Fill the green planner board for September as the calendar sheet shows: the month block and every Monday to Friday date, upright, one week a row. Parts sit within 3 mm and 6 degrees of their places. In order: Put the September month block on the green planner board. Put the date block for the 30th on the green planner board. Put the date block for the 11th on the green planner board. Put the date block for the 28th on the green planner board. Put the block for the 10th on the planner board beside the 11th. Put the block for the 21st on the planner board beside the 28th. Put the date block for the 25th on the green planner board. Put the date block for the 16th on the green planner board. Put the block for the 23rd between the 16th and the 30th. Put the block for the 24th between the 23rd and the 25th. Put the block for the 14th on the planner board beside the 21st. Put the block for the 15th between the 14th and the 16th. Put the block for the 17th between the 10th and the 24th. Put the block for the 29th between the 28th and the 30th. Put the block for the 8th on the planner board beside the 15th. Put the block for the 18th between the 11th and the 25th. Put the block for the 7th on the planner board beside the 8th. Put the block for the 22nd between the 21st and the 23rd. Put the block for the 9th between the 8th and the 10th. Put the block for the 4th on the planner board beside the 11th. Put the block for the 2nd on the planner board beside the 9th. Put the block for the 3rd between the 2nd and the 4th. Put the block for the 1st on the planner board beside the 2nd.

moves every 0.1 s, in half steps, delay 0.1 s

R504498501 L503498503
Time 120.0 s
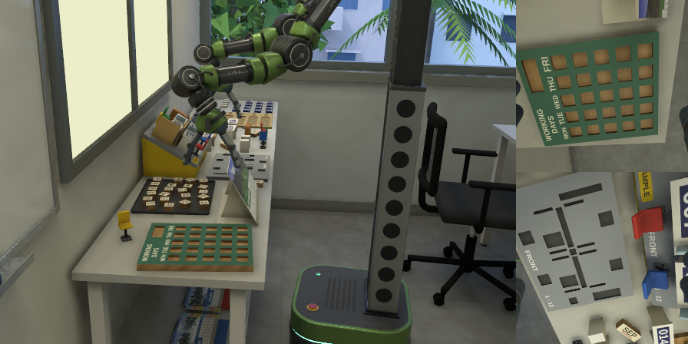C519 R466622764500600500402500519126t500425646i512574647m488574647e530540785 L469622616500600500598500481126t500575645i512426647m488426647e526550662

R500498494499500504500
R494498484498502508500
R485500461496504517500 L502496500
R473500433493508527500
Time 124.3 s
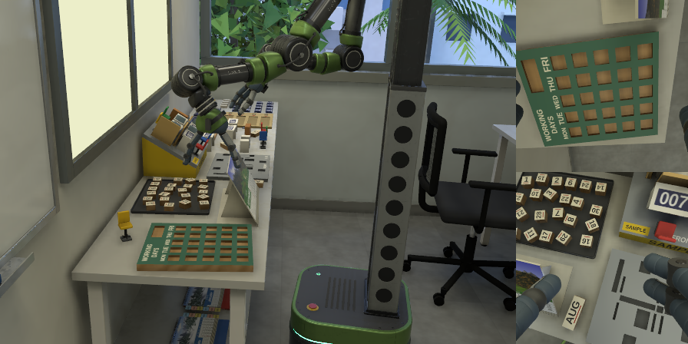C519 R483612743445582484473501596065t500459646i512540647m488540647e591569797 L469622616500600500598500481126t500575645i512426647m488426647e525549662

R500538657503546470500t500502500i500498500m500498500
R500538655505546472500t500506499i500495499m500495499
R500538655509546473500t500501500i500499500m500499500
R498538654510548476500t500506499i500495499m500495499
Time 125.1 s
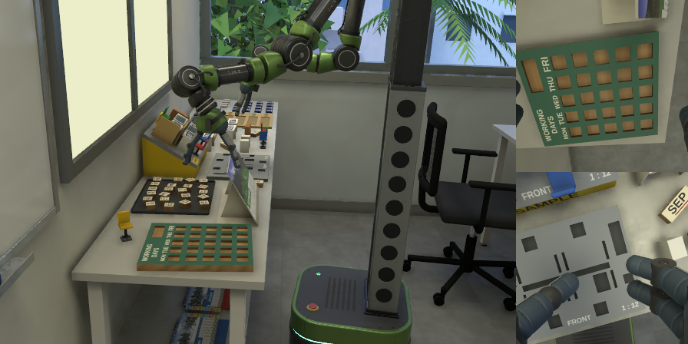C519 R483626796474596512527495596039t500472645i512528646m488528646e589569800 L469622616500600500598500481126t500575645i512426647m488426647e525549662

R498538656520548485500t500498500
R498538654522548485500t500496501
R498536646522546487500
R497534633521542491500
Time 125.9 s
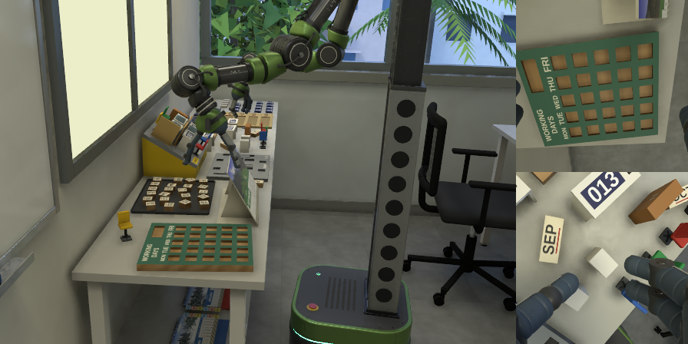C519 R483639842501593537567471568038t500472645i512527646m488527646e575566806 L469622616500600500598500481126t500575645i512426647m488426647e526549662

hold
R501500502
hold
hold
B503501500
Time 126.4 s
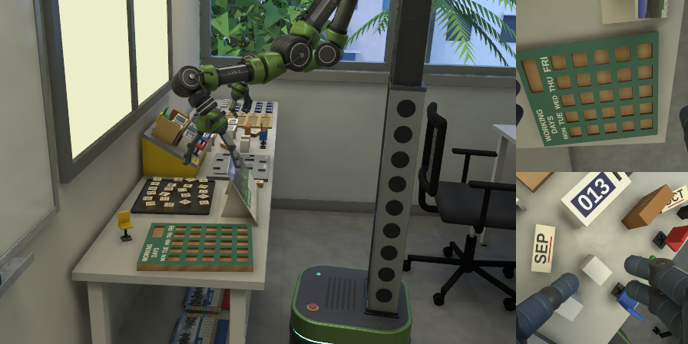C519 R483639845502592539568470567038t500472645i512527646m488527646e574566807 L469622616500600500598500481126t500575645i512426647m488426647e526549662

B512503500
B524505500
B535508500
B541509500
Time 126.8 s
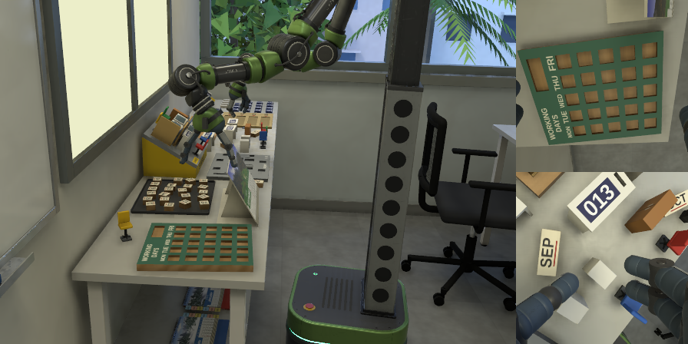C519 R479638845502592539568470567038t500472645i512527646m488527646e568566807 L465621616500600500598500481126t500575645i512426647m488426647e520549661

B544510500
B542509500
B535508500
B524506500
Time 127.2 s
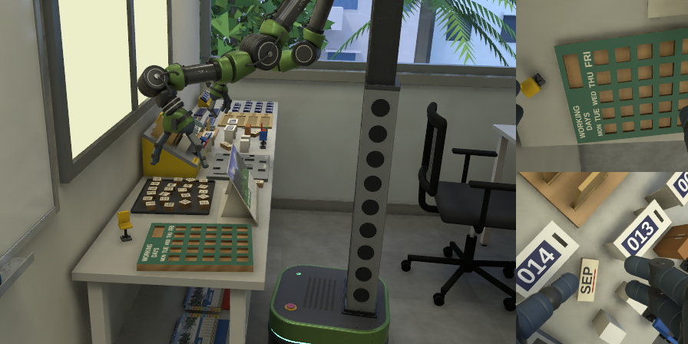C519 R457640844503592539568469567038t500472645i512527646m488527646e549566806 L443623616501600500598499481126t500575645i512426647m488426647e501549661

B512503500
hold
hold
hold
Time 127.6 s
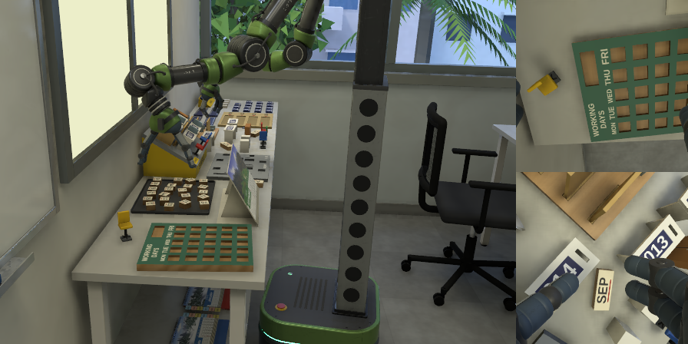C519 R451639843503592539568470567038t500472645i512527646m488527646e543566806 L438622615500600500598500481126t500575645i512426647m488426647e495550661

hold
hold
hold
hold
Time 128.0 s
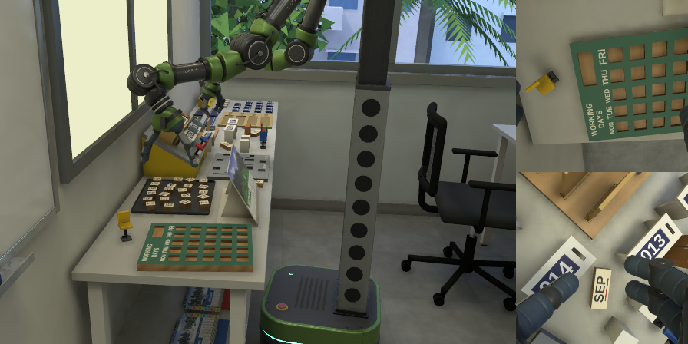C519 R452639844502592539568470567038t500472645i512527646m488527646e543566806 L438622615500600500598500481126t500575645i512426647m488426647e494549661

hold
hold
hold
hold
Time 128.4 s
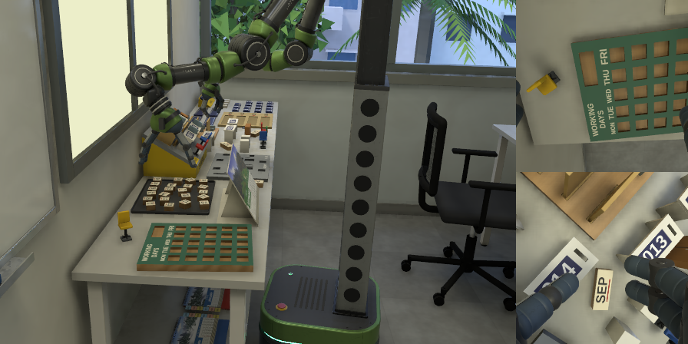C519 R451639844502592539568470567038t500472645i512527646m488527646e543566806 L438622615500600500598500481126t500575645i512426647m488426647e494550661

hold
R506510500496502499500
R515520498492504500500
R531540493485508500500
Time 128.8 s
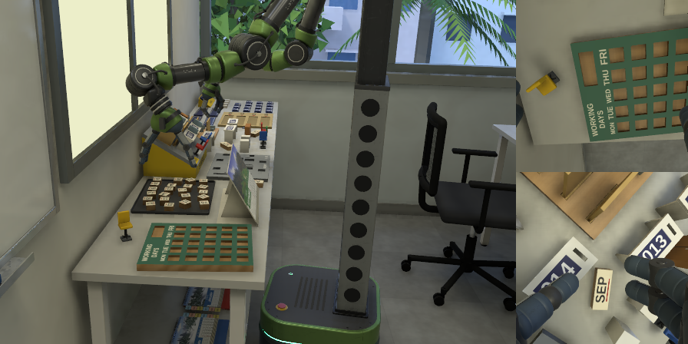C519 R452640844503592539568470567038t500472645i512527646m488527646e543566806 L438622615500600500598500481126t500575645i512426647m488426647e494549661

R542560488477514502500
R558580482468520502500
R567592478464526503500
R570590476465528501500
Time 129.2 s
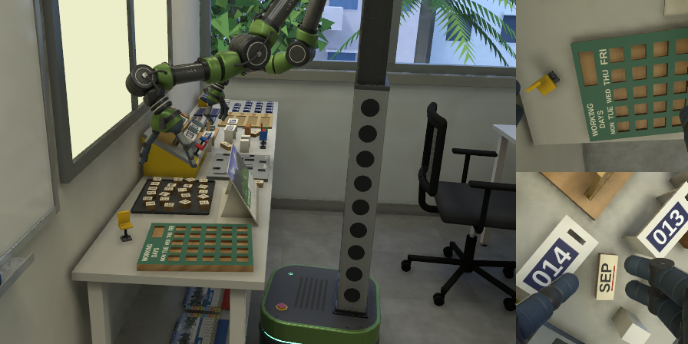C519 R458649841505596527573478565038t500472645i512527646m488527646e545567806 L438622615500600500598500481126t500575645i512426647m488426647e494549661

R564578477468528502500
R550556482477524502500
R534538486483516502500
R520520493 L504498501
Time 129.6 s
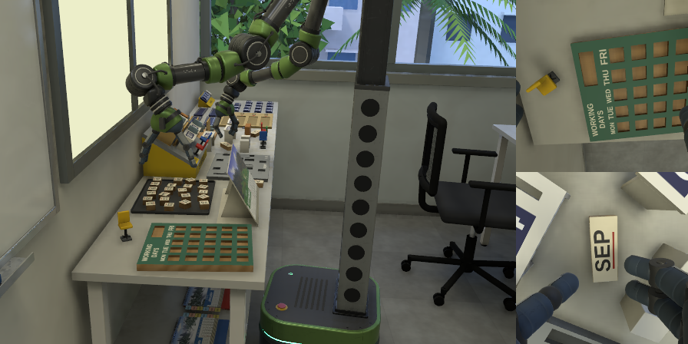C519 R468663837506600508583491555038t500472645i512527646m488527646e549567807 L438622615500600500598500481126t500575645i512426647m488426647e494549661

R511508497496504501500
hold
hold
hold
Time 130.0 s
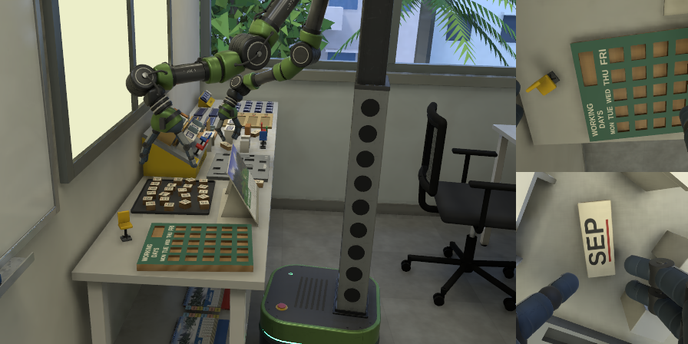C519 R471666836506600503585493552038t500472645i512527646m488527646e550568807 L438622615500600500598500481126t500575645i512426647m488426647e494549661

R501510502
R503522503
R503532503
R501536502502500500500
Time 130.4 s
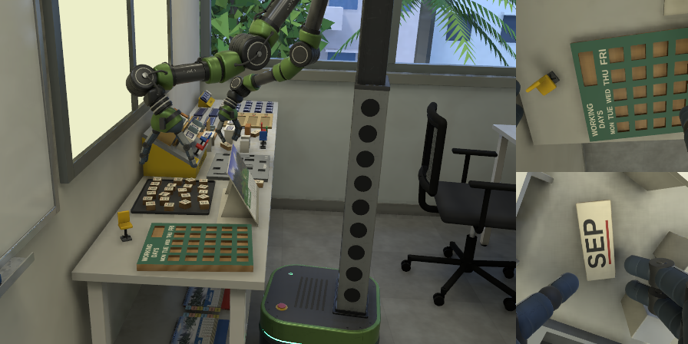C519 R471668836506600503585493552038t500472645i512527646m488527646e549567807 L438622615500600500598500481126t500575645i512426647m488426647e494549661

R500532500
R502526500t500504500i500497500m500497500
R502516500500500500500i500496500m500496500
R502510500t500504500i500496500m500496500
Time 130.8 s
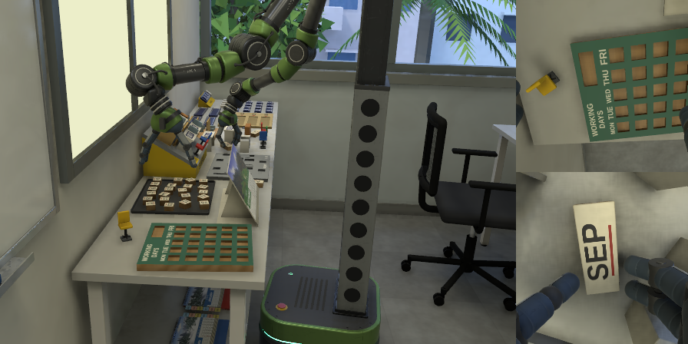C519 R471673836506600504585493552035t500474645i512525646m488525646e545566809 L438622615500600500598500481126t500575645i512426647m488426647e494550661

Rt500504500i500496500m500496500
Rt500504500i500496500m500496500
Rt500501500i500496500m500496500
R502498500t500502500i500499500m500499500
R502488500t500506498i500497499m500497499
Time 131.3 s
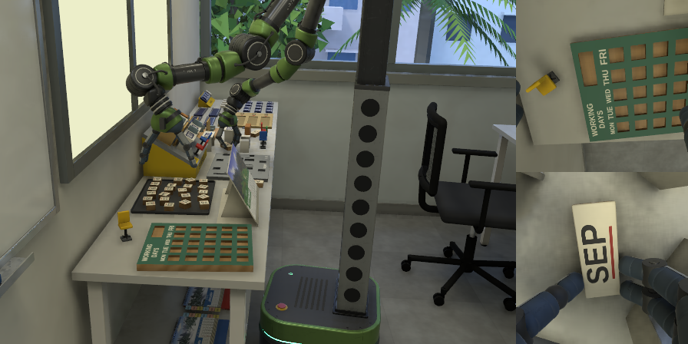C519 R471674836506600504585493552028t500477646i512521647m488521647e544566810 L438622615500600500598500481126t500575645i512426647m488426647e494550661

R502474500t500510497i500494498m500494498
R501444502t500511496i500493497m500493497
R504420501500498500500i500491498m500492498
R506410501500490498500
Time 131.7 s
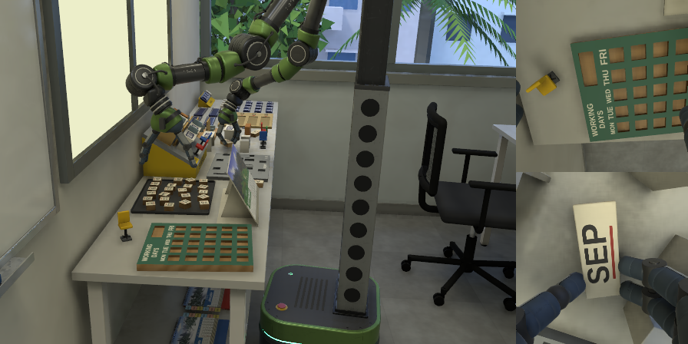C519 R471668836506600504585493552026t500479645i512521646m488521646e547567808 L438622615500600500598500481126t500575645i512426647m488426647e494550661

R511418499501476496500
R515436498500452494500i500491497
R520452495499428489500
R522458493498406485500
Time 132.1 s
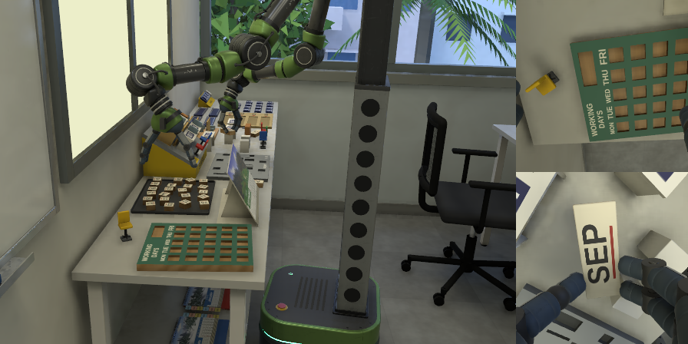C519 R473655835507600506574491566025t500479645i512521647m488521646e553568805 L438622615500600500598500481126t500575645i512426647m488426647e494549661

R525458492498392483500
R527458490496384483500
R527456490500382485500
R528458488511384497500
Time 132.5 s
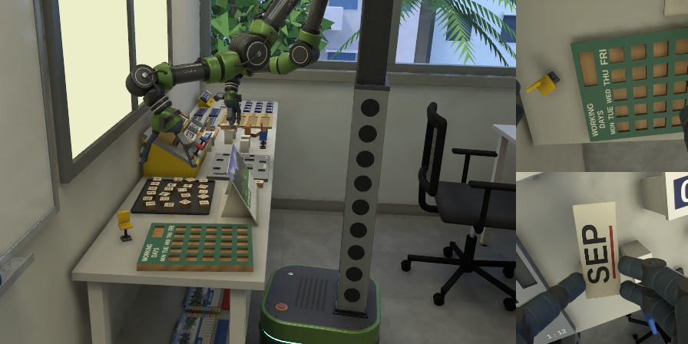C519 R477648834511599511519487597025t500479645i512521646m488521646e549567807 L438622615500600500598500481126t500575645i512426647m488426647e494549661

R529458485522386512500
R529460483530388520500
R529458483534388521500
R527456482536388513500
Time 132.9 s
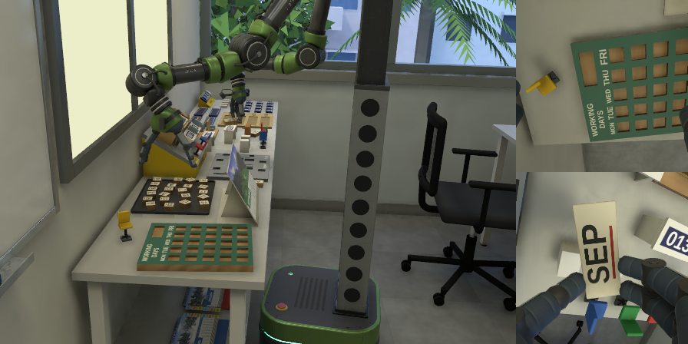C519 R481641832492596527456473586025t500479645i512521646m488521646e555569802 L438622615500600500598500481126t500575645i512426647m488426647e495550661

R523456483538388503500
R521456483539388491500
R519456482539388483500
R517456482537390474500
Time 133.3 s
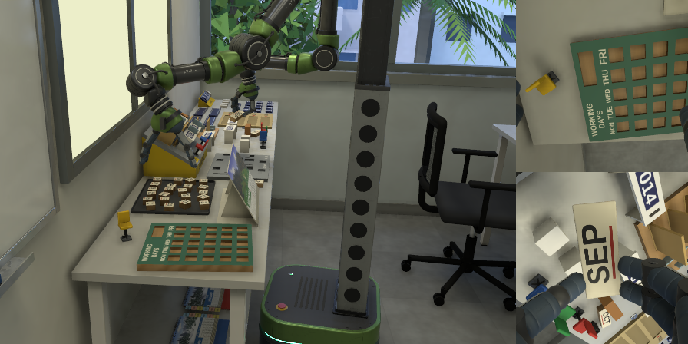C519 R484634829469589534415458532025t500479645i512521646m488521646e569569797 L438622615500600500598500481126t500575645i512426647m488426647e494549661

R515456481535390468500
R511456480535392461500
R511456480534394457500
R507458479531396450500
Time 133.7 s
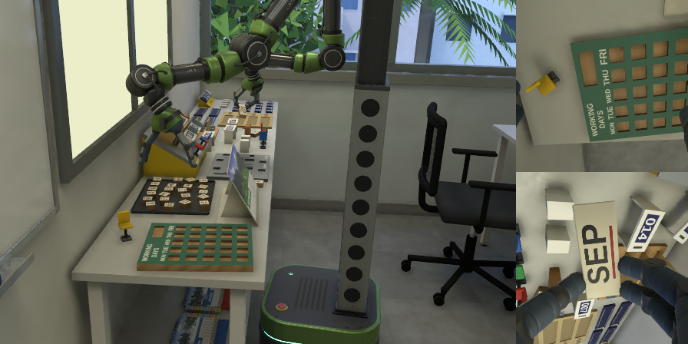C519 R486626825465588530410476465025t500479645i512521646m488521646e575569797 L438622615500600500598500481126t500575645i512426647m488426647e494549661

R505460481529398443500
R503462480524402436500
R501464480520408429500
R499466481516414420500
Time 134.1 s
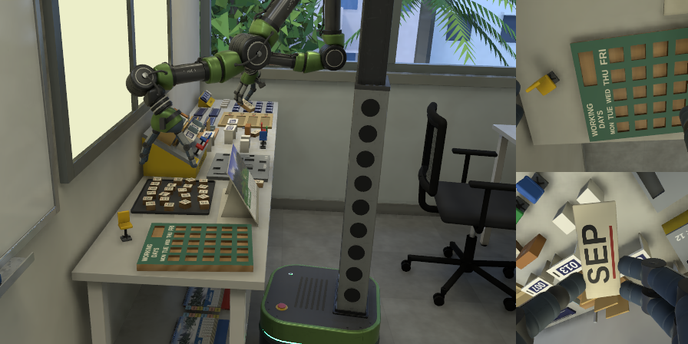C519 R486619821478594527444511418025t500479645i512521646m488521646e575569799 L438622615500600500598500481126t500575645i512426647m488426647e494549661

R496468483514418413500
R496470483509424407500
R496472483503428406500
R497470481496424410500
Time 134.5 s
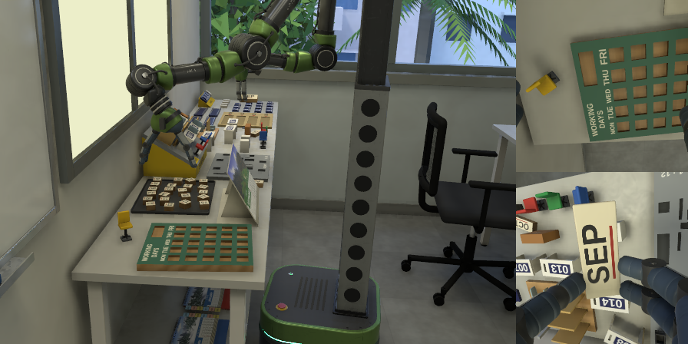C519 R486614818514594532501532405025t500479645i512521646m488521646e566569798 L438622615500600500598500481126t500575645i512426647m488426647e494549661

R495468478487418420500
R498464477480414433500
R498464477474416446500
R500472484477434461500t500509498m500491497
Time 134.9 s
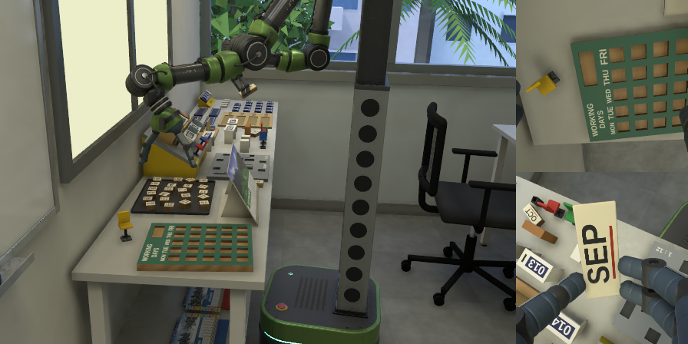C519 R485608814538584539556512418025t500479645i512521646m488521646e558569796 L438622615500600500598500481126t500575645i512426647m488426647e494550661

R499480487484454475500
R501490494491474485500
R500494498
hold
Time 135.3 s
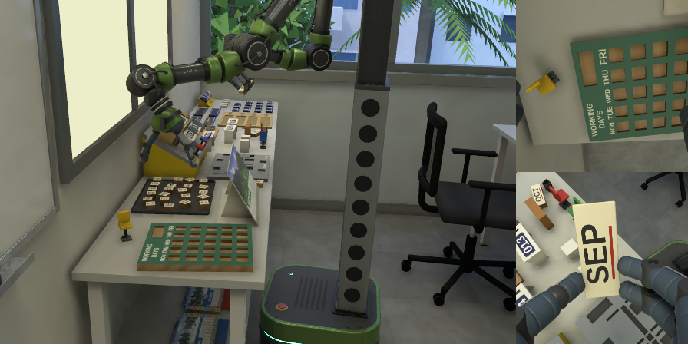C519 R485605812540581542576495436026t500478645i512521646m488521646e560569797 L438622615500600500598500481126t500575645i512426647m488426647e494550661

hold
hold
hold
B501502502
B503507508
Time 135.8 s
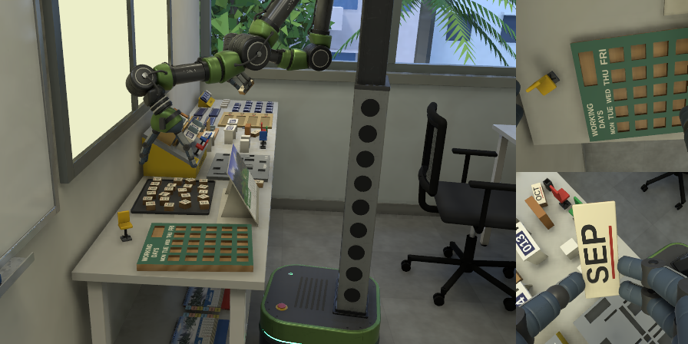C519 R485605812540581542577495436026t500478645i512521646m488521646e560569797 L438622615500600500598500481126t500575645i512426647m488426647e494550661

B505514517
B508522526
B511529535
B514536543
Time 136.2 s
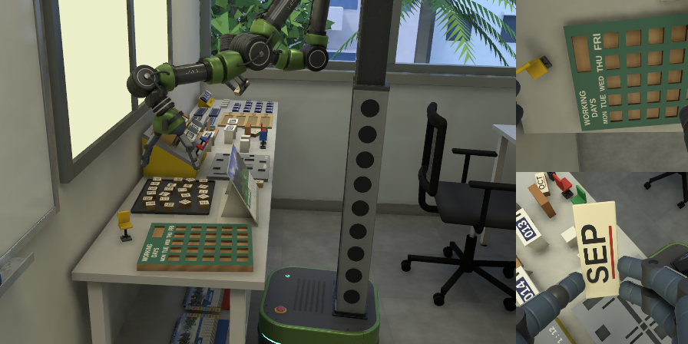C519 R479605804538582543580495440026t500478645i512521646m488521646e554569791 L442621605500600500599500486126t500575645i512426647m488426647e495549652

B516542550
B517547556
B518551561
B519555566
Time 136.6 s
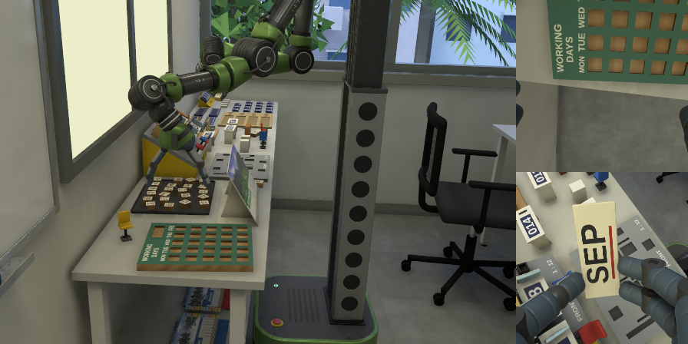C519 R460605771532581549588495452026t500478645i512521646m488521646e537569770 L453622569500600500600500501126t500575645i512426647m488426647e500549624

B520559570
B520561573
B521562574
B521562574
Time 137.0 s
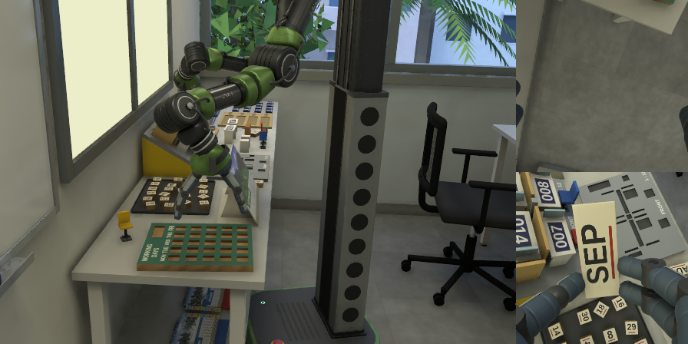C519 R444605722520581554596495472026t500478645i512521646m488521646e519569738 L480622523500600500598500522126t500575645i512426647m488426647e514550587

B521562573
B520560571
B519557568
B518553564
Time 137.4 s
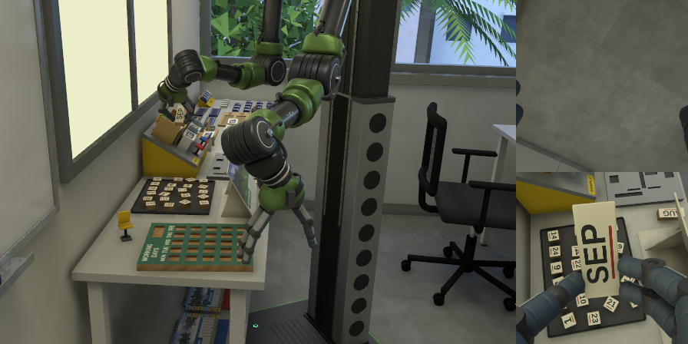C519 R439605667508581558600495494026t500478645i512521646m488521646e508569700 L518623481500600501590500543126t500575645i512426647m488426647e536550552

B517549559
B516544553
B514538546
R498500505 B512532539
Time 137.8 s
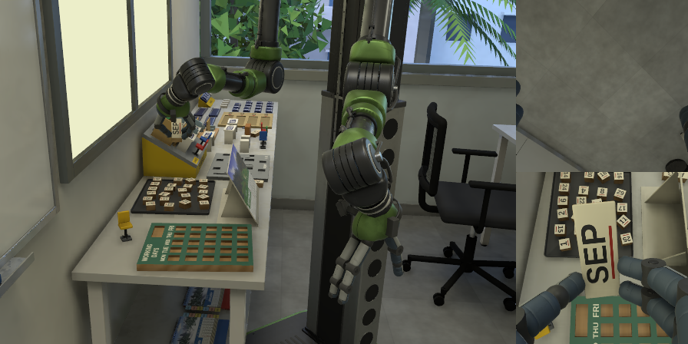C519 R444605623497581558599495512026t500478645i512521646m488521646e506569668 L555623455500600501581500559126t500575645i512426647m488426647e560550528

B510525531
B507517522
B504510512
hold
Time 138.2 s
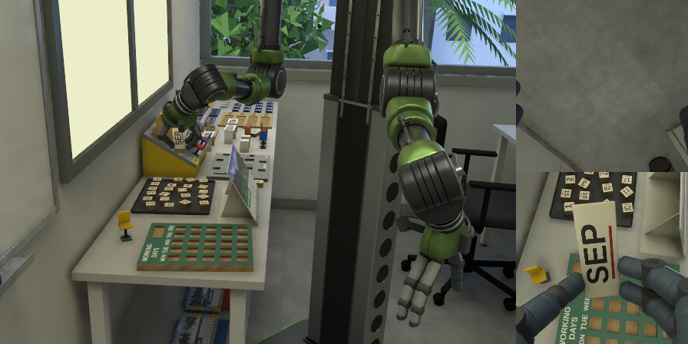C519 R449605600491581558597495522026t500478645i512521646m488521646e506569651 L577623443500600501575500567126t500575645i512426647m488426647e575550517

hold
hold
Rt500510497m500493498
hold
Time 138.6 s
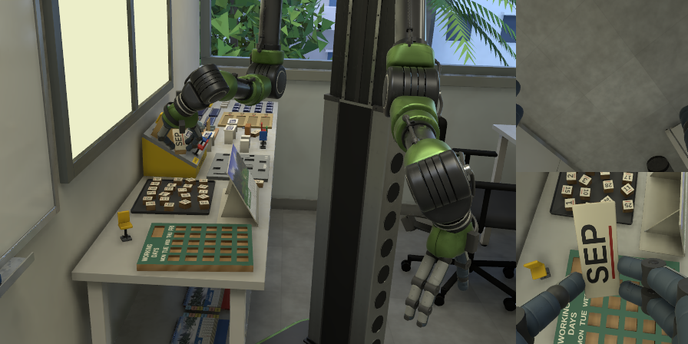C519 R449605600491581557597495523026t500478645i512521646m488521646e507569650 L578622444500600500574500567126t500575645i512426647m488426647e576550516

hold
hold
hold
hold
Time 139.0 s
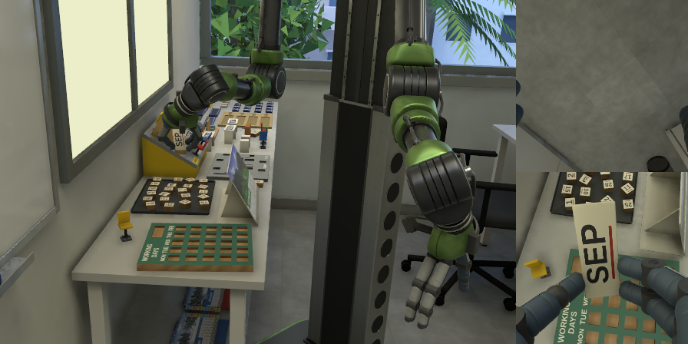C519 R450605599491581558597495523026t500478645i512521646m488521646e506569649 L578622443500600500574500567126t500575645i512426647m488426647e576549515

R492510506497500499500
R484524503495500498500
R468550502488500498500 L501498502
R456574503481502497500
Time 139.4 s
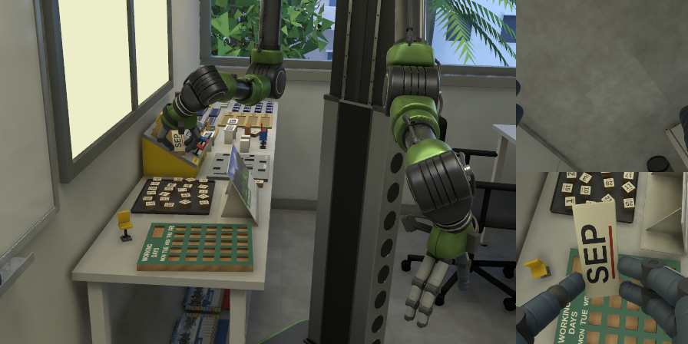C519 R448607599491582557597495523026t500478645i512521646m488521646e506569650 L578622443500600500574500567126t500575645i512426647m488426647e576550516

R446600510474504496500
R441616514467506494500
R443628520462510492500
R450634521458514492500
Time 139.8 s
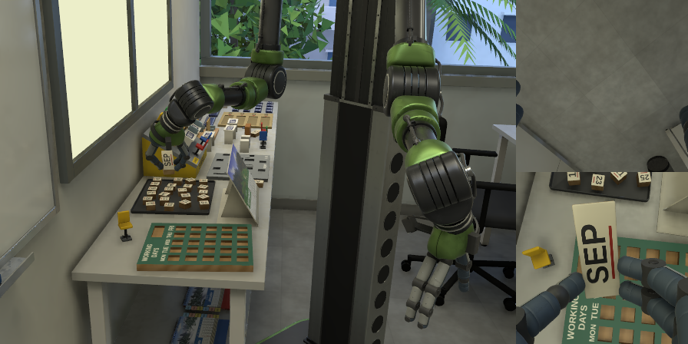C519 R441620599494587548597495522026t500478645i512521646m488521646e506569651 L578622443500600500574500567126t500575645i512426647m488426647e576549516

R458638524450518490500
R465638525447522492500
R476630525449524493500
R486616523457524496500
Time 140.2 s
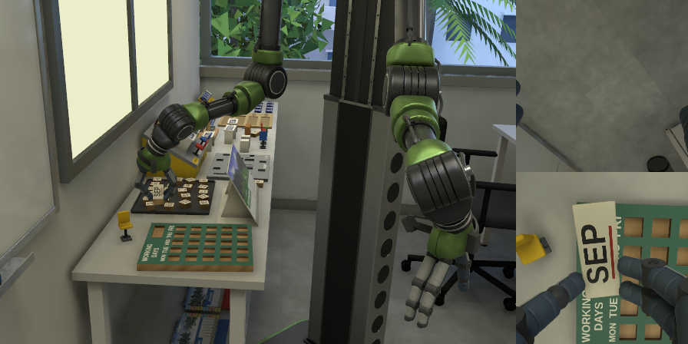C519 R432646602504598521599493513026t500478645i512521646m488521646e506569652 L578622443500600500574500567126t500575645i512426647m488426647e576549516

R492590516471516499500
R498562510485508500500
R500532504
hold
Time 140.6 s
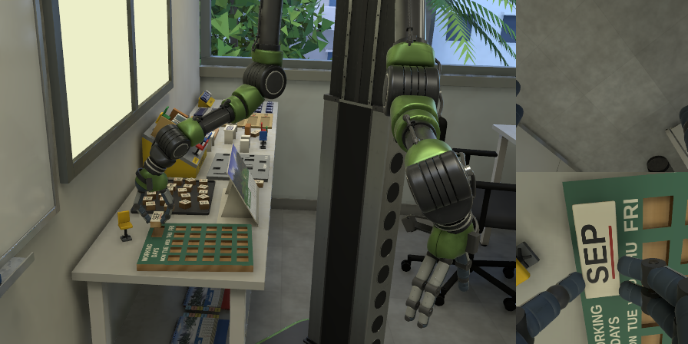C519 R430663604507600501600493504026t500478645i512521646m488521646e506569652 L578622443500600500574500567126t500575645i512426647m488426647e576549515

R501502502498500501500
hold
hold
hold
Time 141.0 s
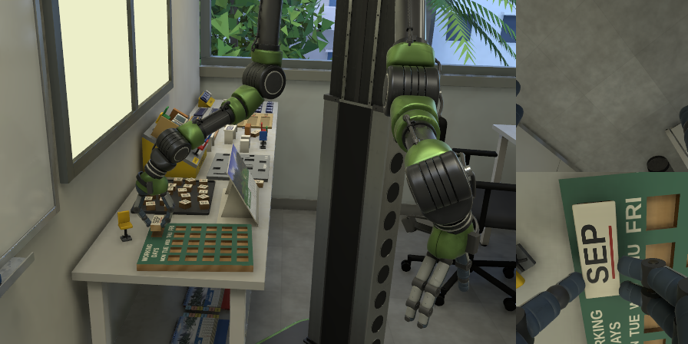C519 R430665604507600500600493504026t500478645i512521646m488521646e505569652 L578622443500600500574500567126t500575645i512426647m488426647e576549515

R501506502503500501500
R501512502504500500500
R500516500
R500518500
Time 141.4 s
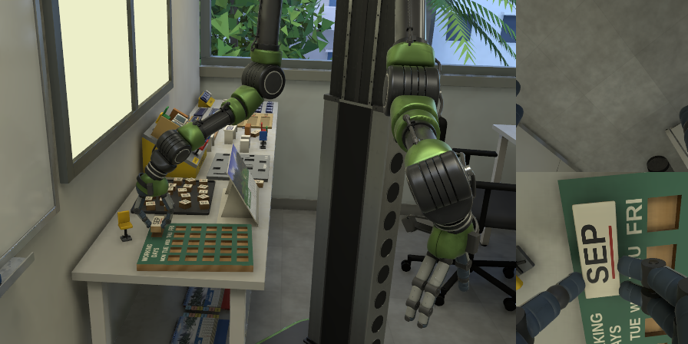C519 R430666604507600502600493504026t500478645i512521646m488521646e505569652 L578622443500600500574500567126t500575645i512426647m488426647e576549515

R501518502
R502518504
R501514502
R501512502
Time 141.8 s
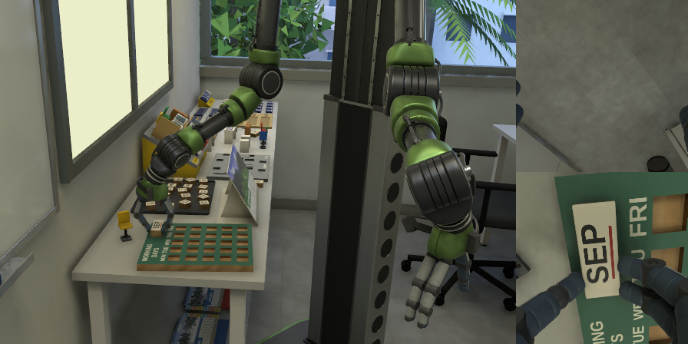C519 R430669604507600502600493504026t500478645i512521646m488521646e503569650 L578622443500600500574500567126t500575645i512426647m488426647e576549515

hold
R499504503
hold
hold
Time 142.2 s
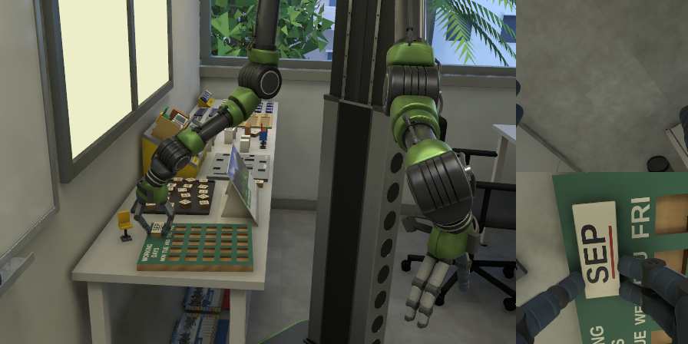C519 R430671604507600502600493504026t500478645i512521646m488521646e502569650 L578622443500600500574500567126t500575645i512426647m488426647e576549516

hold
Rt500508498i500494498m500495499
Rt500503499i500498499m500498499
Rt500499500i500501500m500501500
Rt500498500i500502500m500502500
Rt500497500i500502500m500502500
hold
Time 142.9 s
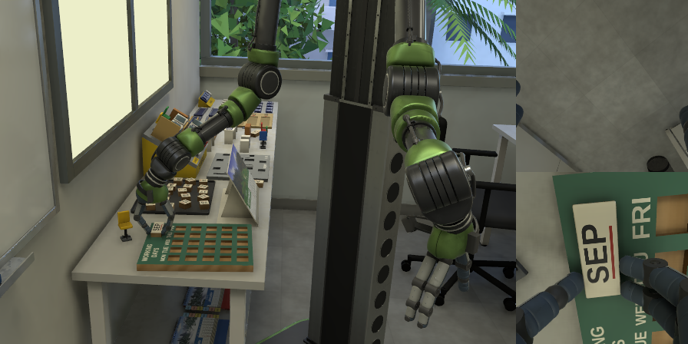C519 R430671604507600502600493504029t500477645i512522646m488522646e502569649 L578622443500600500574500567126t500575645i512426647m488426647e576549515

R501496502i500501500
R501486502t500499500i500501500m500501500
R502472504500502500500t500497500i500503500m500503500
R501454508502504499500
